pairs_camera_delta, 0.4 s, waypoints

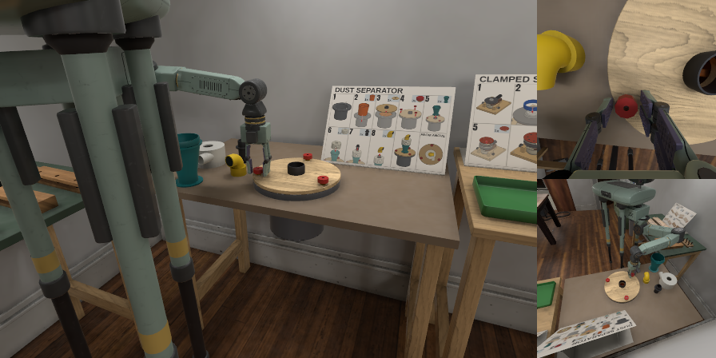R -33 -34 1046, 5 92 39, 96 7 -28, 43. Base. Camera 437, -5 -92 -40

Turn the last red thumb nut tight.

position x=+0 y=+0 z=+0 rotation rx=-1.5 ry=-30.6 rz=-13.0 grip=-17 | base forward=+0 left=+0 turn_left=+0.0
